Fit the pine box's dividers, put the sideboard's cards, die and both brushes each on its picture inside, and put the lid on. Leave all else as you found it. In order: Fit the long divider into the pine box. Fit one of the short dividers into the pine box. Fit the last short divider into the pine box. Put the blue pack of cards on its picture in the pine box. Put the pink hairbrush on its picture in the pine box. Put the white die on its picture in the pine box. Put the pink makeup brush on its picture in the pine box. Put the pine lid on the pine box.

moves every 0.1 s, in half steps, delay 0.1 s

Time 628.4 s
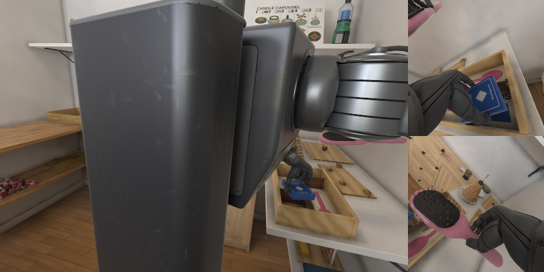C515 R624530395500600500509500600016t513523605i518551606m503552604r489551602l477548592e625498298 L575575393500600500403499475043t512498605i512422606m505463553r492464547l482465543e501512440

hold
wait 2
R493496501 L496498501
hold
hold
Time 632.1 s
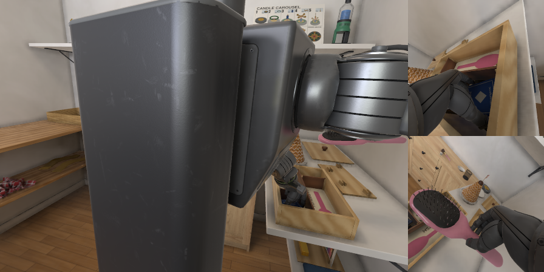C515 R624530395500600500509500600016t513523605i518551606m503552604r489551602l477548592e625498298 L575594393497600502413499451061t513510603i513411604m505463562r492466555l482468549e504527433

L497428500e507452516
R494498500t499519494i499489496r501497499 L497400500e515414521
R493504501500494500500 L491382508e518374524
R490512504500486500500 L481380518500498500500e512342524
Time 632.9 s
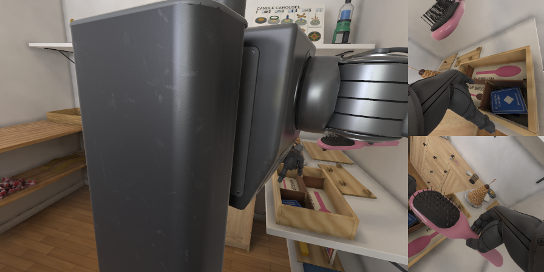C515 R623534396499600500498500600016t513523605i518551606m503552604r490551602l477548592e625499299 L571568399498600502414500449061t513510603i513411604m505463562r492466555l482467550e504498440

R469562525501438499500 L399426623499482499500e349448549
R470564524500436500500 L398428624499482499500e338448537
R471564522500436500500 L399428626499482499500
R471564522500436500500 L398428624500482500500
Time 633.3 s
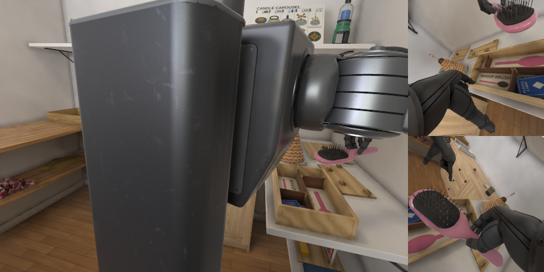C515 R618545401500600500463500593016t513523605i518551606m503552604r490551602l477548592e626502305 L555555420499600501420500440061t513510603i513411604m505463562r492466555l482467550e482488448

R470564524503436500500 L398428624500480500500
R469564525503434500500 L396428626500480500500e340478485
R469564525501434499500 L396428626499480499500e349482474
R469564525500436500500 L398430624499482499500e363488466
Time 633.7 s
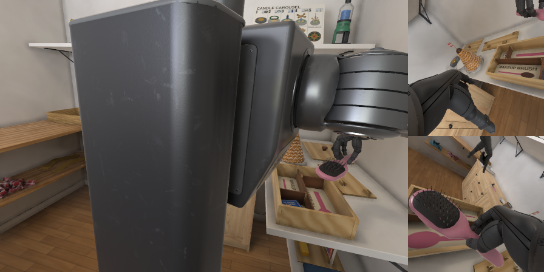C515 R614555404500600500433500574016t513523605i518551606m503552604r490551602l477548592e626507314 L540544440499600501426500432061t513510603i513411604m505463562r492466555l482467550e456483450

R469564525500436500500 L404432619499484499500
R470562524500436500500 L411436609500484500500
R471562522501440499500 L428448587500486500500
R474558519501446499500e481520572 L445460564
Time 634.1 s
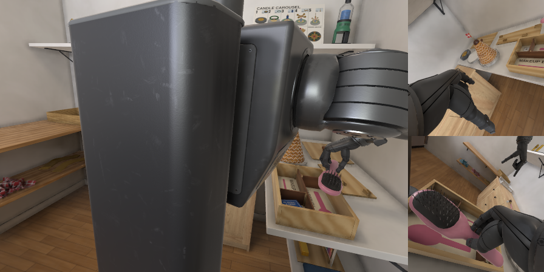C515 R609565409500600500412500547016t513523605i518551606m503552604r490551602l477548592e625513325 L525534458500600500433500426061t513510603i513411604m505463562r492466555l482467550e435482444

R481554512501462499500e485510559 L467476538500494500500
R490546507500476500500e488506542
R496532501
hold
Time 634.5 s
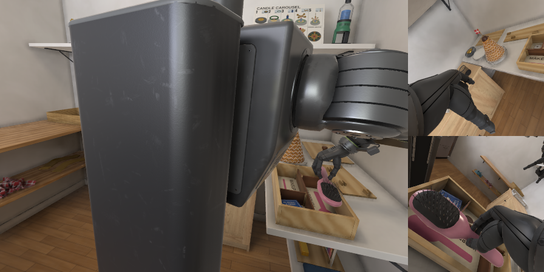C515 R607573411500600500404500529016t513523605i518551606m503552604r490551602l477548592e622515334 L520531465500600500435500424061t513510603i513411604m505463562r492466555l482467550e429482442

hold
hold
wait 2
Rt500519494i499490497r500498499
hold
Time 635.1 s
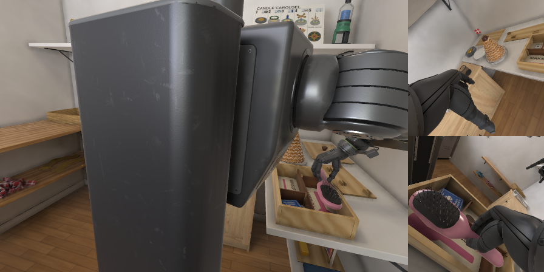C515 R606575411500600500404500527016t513523605i518551606m503552604r490551602l477548592e622516336 L520530465500600500435500424061t513510603i513411604m505463562r492466555l482467550e429482442

R500498497 L501500496
hold
Rr500499500
hold
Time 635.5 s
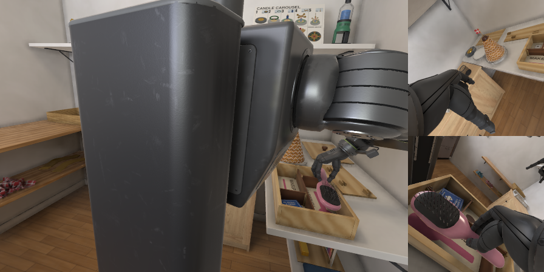C515 R607575411500600500404500527016t513523605i517551606m503552604r490551602l477548592e622516336 L520531465500600500435500424061t513510603i513411604m505463562r492466555l482467550e429482442

R500498497
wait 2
R499502499494496497500
R499504501486494494500e491488534
R497504503477492491500e487480549
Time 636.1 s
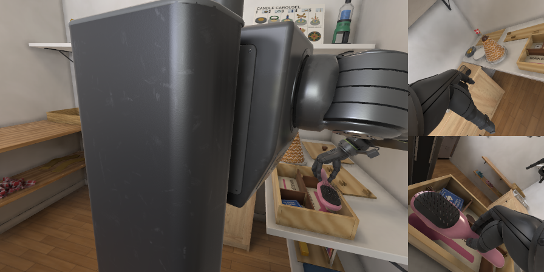C515 R607575411500600500404500527016t513523605i517551606m503552604r490552602l477548592e622516336 L520531465500600500435500424061t513510603i513411604m505463562r492466555l482467550e429482442

R497506503473492490500e484472561
R497518503476492490500e481478558
R499532501482494493500e481484552
R497550500489496494500e481498544
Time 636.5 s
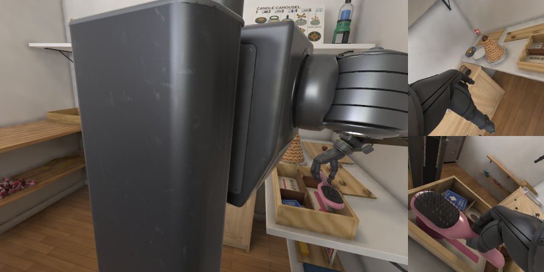C515 R607576411504599489403507523015t513523605i517551606m503552604r490552602l477548592e620512343 L521531465500600500435500424061t513510603i513411604m505463562r492466555l482467550e429482442

R499564499e481516535
R500570497e480528525
R500570497e480536522
R500556497
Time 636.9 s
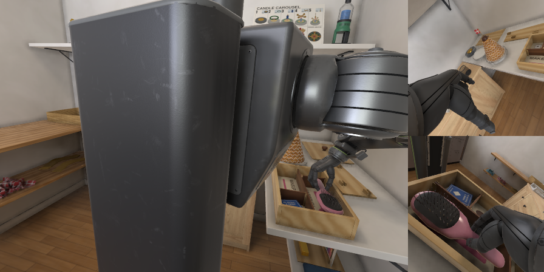C515 R607584411507598483403511520015t513523605i517551606m503552604r490552602l477548592e618513349 L520531465500600500435500424061t513510603i513411604m505463562r492466555l482467550e429482442

R499544496t500514496i500492497m500497499
R499524499t500499500i500501500m500501500r500501500l500501500
Rt500487503i500511502m500506501r500503500l500505500
R500514497t500486503i500512502m500506501r500504500l500506500
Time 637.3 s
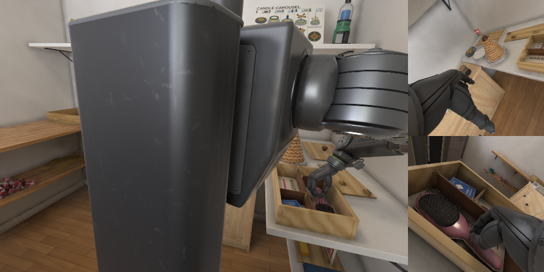C515 R607592411507598483403511520000t513536601i517544603m504548603r490551602l477548592e616517351 L520531465500600500435500424061t513510603i513411604m505463562r492466555l482467550e429482442

Rt500486503i500509501m500505501r500504500l500505500 L503500500
Rt500487503i500505501m500504501r500504500l500504500
Rt499483504i500506500m500507501r500506500l500508500
Rt499480504m500509501l500509500
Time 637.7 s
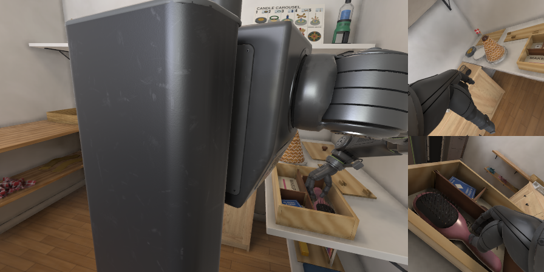C515 R606592412508598483403511520011t514532601i517557606m504554604r490556602l477554592e615517351 L520531465500600500435500424061t513510603i513411604m505463562r492466555l482467550e429482442

Rt498477505m500510501
Rt498474505i501501500m500510501
Rt498474503i501500500m499510500
Rt500498500m499507500
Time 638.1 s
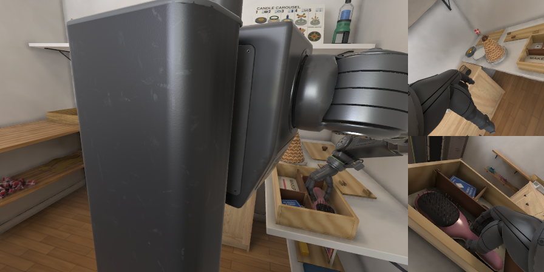C515 R607594411508598483403511520034t513515605i517561605m504561605r490561602l476563592e615518351 L520531465500600500435500424061t513510603i513411604m505463562r492466555l482467550e429483442

Rt500507499
Rt500507499m500505500
Rt500506499m500503500
Rt500504499m500502500
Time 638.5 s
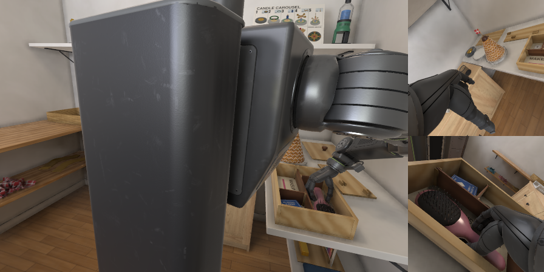C515 R607594411508598483403511520035t512515605i518561605m503565605r490561602l476563592e615518351 L521530465500600500435500424061t513510603i513411604m505463562r492466555l482467550e429483442

Rt500503499m500501500
Rt500502500
Rm500500501
Rm500499500
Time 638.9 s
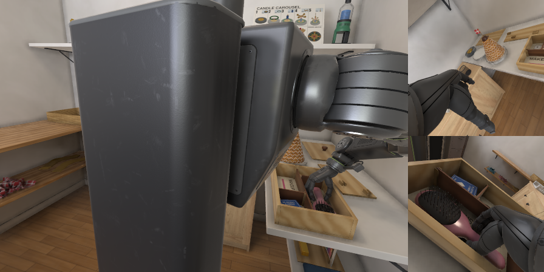C515 R607594411508598483403511520031t512520604i518561605m503565605r490561602l476563592e615518351 L520530465500600500435500424061t513510603i513411604m505463562r492466555l482467550e429483442

R499496499t500499500m500498500
R500484497t500498500m500497500
R500466497
R500438497m500498500
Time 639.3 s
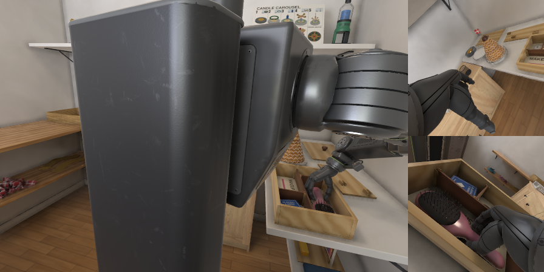C515 R607594411508598483403511520031t512519604i518561605m503563605r490561602l476563592e615518351 L520531465500600500435500424061t513510603i513411604m505463562r492466555l482467550e429483442

R500414497m500498500e517446486
R500394497500502500500e520428486
R500384494501506501500e522422479
R503388489504520501500
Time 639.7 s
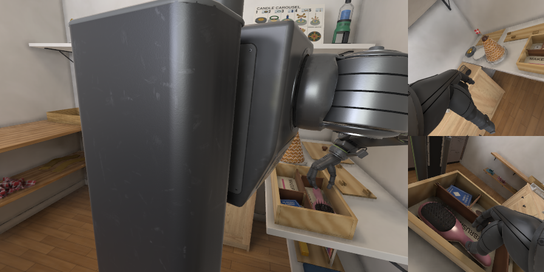C515 R607580411508598483403511520030t512518604i518561605m503561606r490561602l476563592e618511348 L520530465500600500435500424061t513510603i513411604m505463562r492466555l482467550e429482442

R507396485510534502500
R512406478513550502500
R515410472516562502500
R516414471517568503500
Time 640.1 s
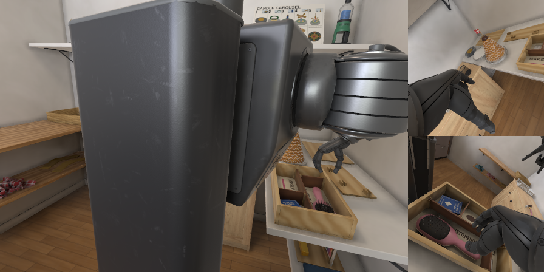C515 R608564409505599487408510538030t512518604i518561605m503560606r490561602l476563592e623501339 L520531465500600500435500424061t513510603i513411604m505463562r492466555l482467550e429482442

R515416469517570503500
R515422472517566503500
R512430475516560502500
R509444480513548502500
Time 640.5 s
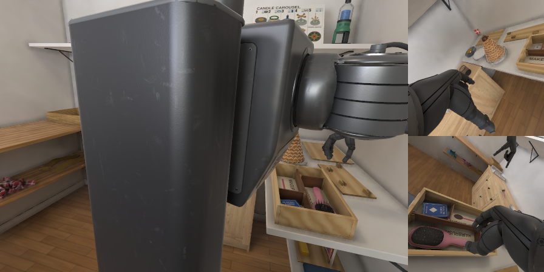C515 R610552405501600495428504569030t512518604i518561605m503560606r490561602l476563592e626495322 L520530465500600500435500424061t513510603i513411604m505463562r492466555l482467550e429482442

R506458486510534502500
R503474492507520502500
R500486494
hold
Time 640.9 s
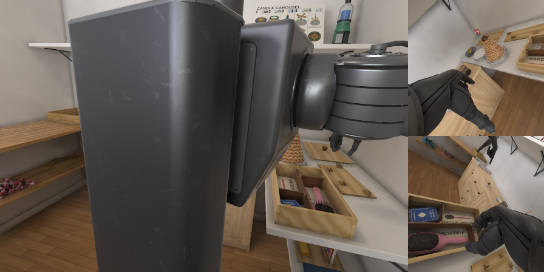C515 R611545404500600500442500582030t512518604i518561605m503560606r490561602l476563592e627493312 L520530465500600500435500424061t513510603i513411604m505463562r492466555l482467550e429482442

hold
hold
B500501500
B497509499
B491523498
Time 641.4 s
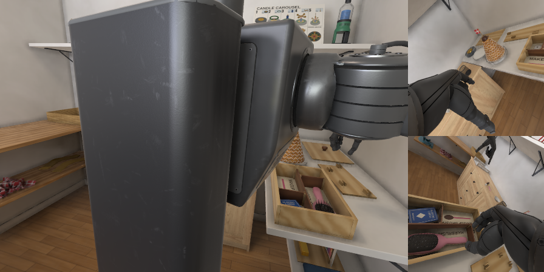C515 R611545403500600501443499582030t512518604i518561605m503560606r490561602l476563592e626493312 L520530465500600500435500424061t513510603i513411604m505463562r492466555l482467550e429482442

B486538497
R484492501499500499500 B484546497
B484545497
B487536497
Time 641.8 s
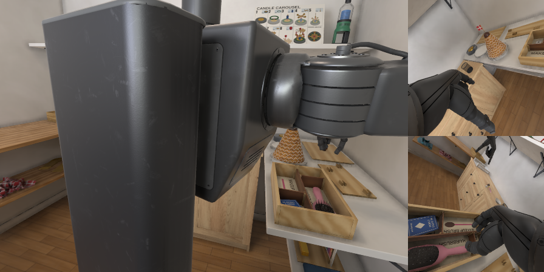C515 R598545406500600501444499583030t512518604i518561605m503560606r490561602l476563592e613493314 L508530468500600500435500424061t513510603i513411604m505463562r492466555l482467550e415482446

B492520498
R516506493 B499508500
B505505500
B510510500
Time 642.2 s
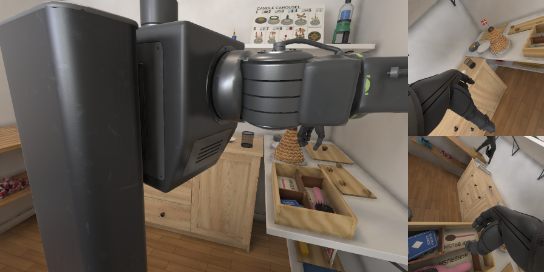C515 R587545409500600500444500583030t512518604i518561605m503560606r490561602l476563592e602493316 L497531471501600500435500424061t513510603i513411604m505463562r492466555l482467550e407482449

B513517500
B517525501
B522532501
B526537501
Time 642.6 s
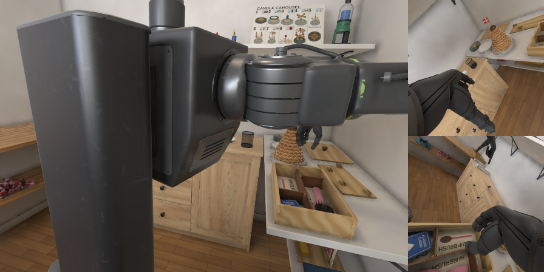C515 R587545414499600501444499583030t512518604i518561605m503560606r490561602l476563592e600493325 L497530477500600500434500424061t513510603i513411604m505463562r492466555l482467550e404482457

B529540501
B532544501
B535549501
B538553501
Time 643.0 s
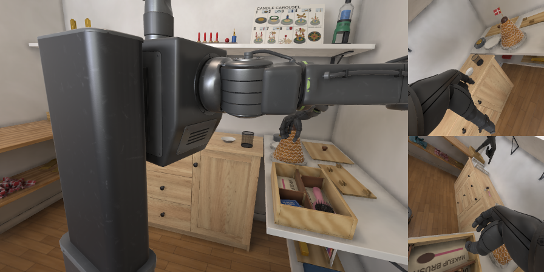C515 R579545436499600500444499583030t512518604i518561605m503560606r490561602l476563592e593493344 L489530498500600500435500424061t513510603i513411604m505463562r492466555l482467550e397482476

B540556501
B542558501
B543560501
B544561501
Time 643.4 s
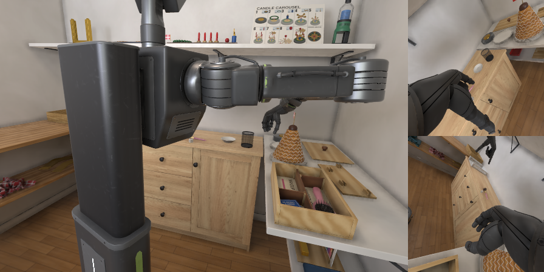C515 R569545463500600500443499582030t512518604i518561605m503560606r490561602l476563592e583493371 L478530525500600500435500424061t513510603i513411604m505463562r492466555l482467550e387482502

B544561501
B544561501
B543560501
B542559501
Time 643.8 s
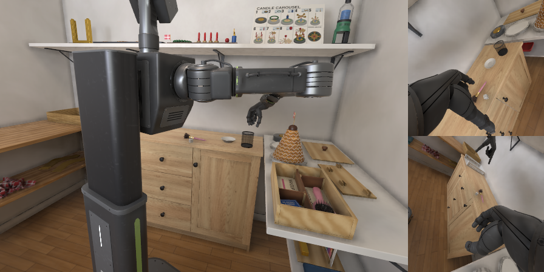C515 R558545492500600500443500582030t512518604i518561605m503560606r490561602l476563592e573493401 L467531554500600500435500424061t513510603i513411604m505463562r492466555l482467550e376482531

B541557501
B539554501
B536550501
B533546501
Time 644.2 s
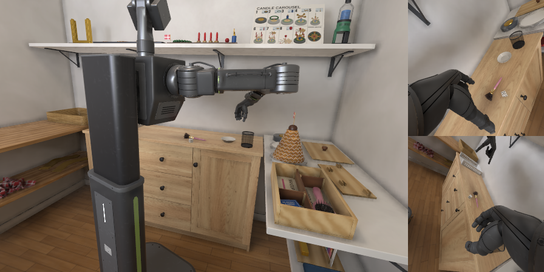C515 R548545520500600500443500582030t512518604i518561605m503560606r490561602l476563592e563493428 L457531582500600500435500424061t513510603i513411604m505463562r492466555l482467550e366482559

B531542501
B527538501
B523533501
B519527501
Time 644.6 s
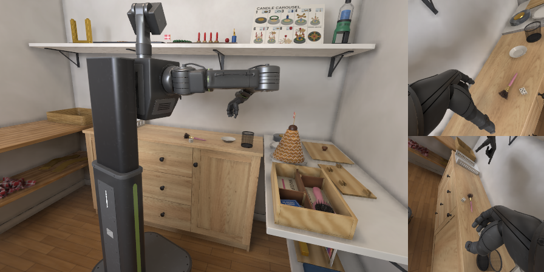C515 R540545542500600500443500582030t512518604i518561605m503560606r490561602l476563592e555493450 L449531603500600500436500424061t513510603i513411604m505463562r492466555l482467550e358482579

B515521500
B511515500
B506508500
hold
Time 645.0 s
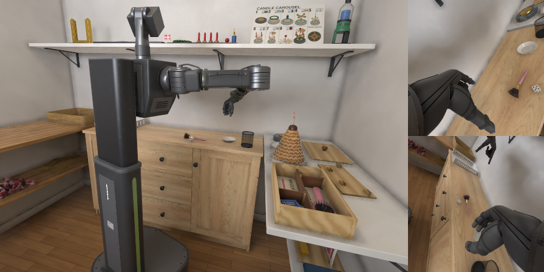C515 R536545552500600500443500582030t512518604i518561605m503560606r490561602l476563592e551493460 L445531613500600500436500423061t513510603i513411604m505463562r492466555l482467550e353482590

hold
hold
hold
hold
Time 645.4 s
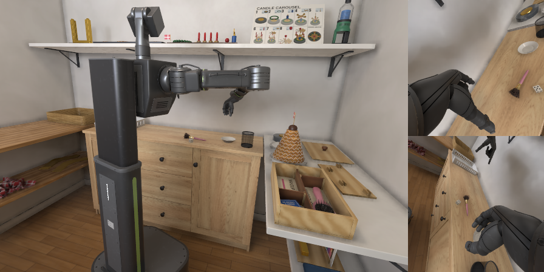C515 R536545553500600500443499582030t512518604i518561605m503560606r490561602l476563592e551493461 L445530614500600500436500423061t513510603i513411604m505463562r492466555l482467550e353482591

hold
Rt500498501i499502501m500498499
Rt500491502i498511502m501488491r500492497l501497499
Rt500481501i496520500m501481478r501481485l503483494
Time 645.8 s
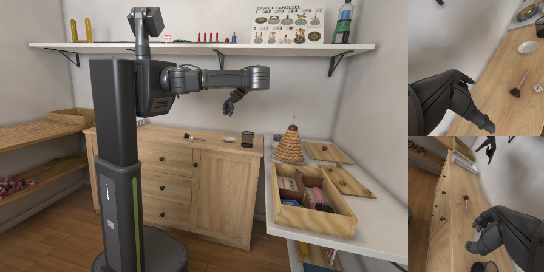C515 R536545553500600500443500582031t512517604i518562606m503560605r490561602l476563592e551493461 L444531614500600500436500423061t513510603i513411604m505463562r492466555l482467550e353482591

Rt500476499i496523498m502479466r501475468l506472479
Rt501481497i497517497m501489469r501482460l505476466
Rm501496481r501492473l503488468
Rt500495499r501499489l500498480
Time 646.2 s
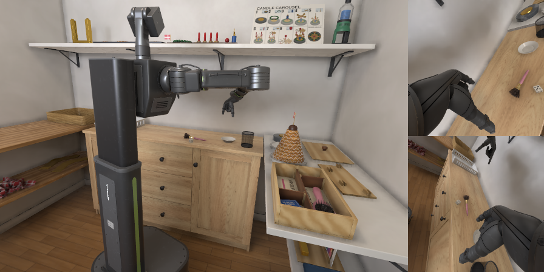C515 R536545553500600500443499582051t512497605i514584605m504538576r491536577l481538578e551493461 L444530614500600500436500423061t513510603i513411604m505463562r492466555l482467550e353482591

Rm500500497l500500492
Rr500500498l500500497
Rr500501497
R494500500t500504501i499496501
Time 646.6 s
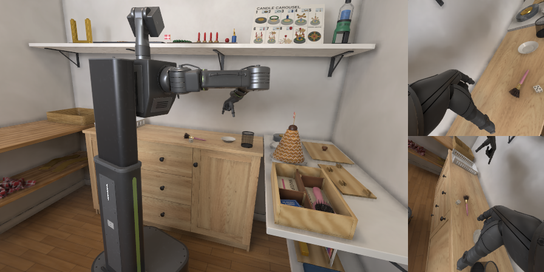C515 R536545553500600500443500582060t512489603i513588604m505537563r492533558l482533551e551493461 L445530614500600500436500423061t513510603i513411604m505463562r492466555l482467550e353482591

R483508508t500509501i499490501
R467520521500502500500t500512501i500488501
R441536540t500513500i500491499
R419550557500504500500t500512500i500491499
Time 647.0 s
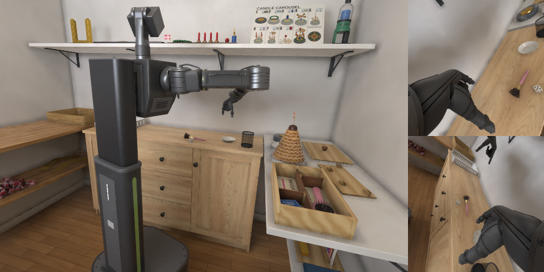C515 R535546554500600500443499582050t513496604i512580606m505537563r492534556l482533551e551493463 L445530614500600500436500423061t513510603i513411604m505463562r492466555l482467550e353482591

R396562571500504500500t500504500i500498500e492506597
R383570578500504500500t500502500i500499500e484504613
R374574583501504499500t500502500i500497500
R373576584501506499500t501509500i501490500m500500498r500500498l500500499
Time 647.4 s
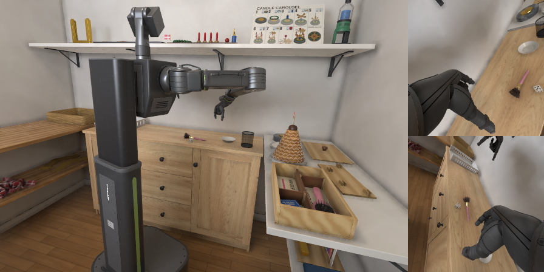C515 R521555564500600499445500583035t513507604i512572605m505537563r492534556l482533551e551494476 L445531614500600500436500423061t513510603i513411604m505463562r492466555l482467550e353482591

R371576586t500499500i500499500m500500499r500500499
R371578586501506501500t500501500i500501500
R371578586501506501500m500500501r500500501e429534636
R374578583
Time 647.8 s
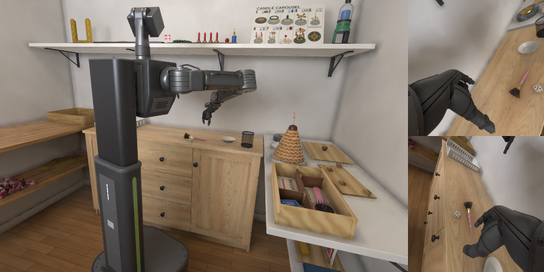C515 R504566576500600499446501584029t513510605i513567605m505537562r492534555l482533550e545497496 L444531614500600500436500423061t513510603i513411604m505463562r492466555l482467550e353482591

R384576576501504499500
R403572564501504499500
R433564543
R461552524
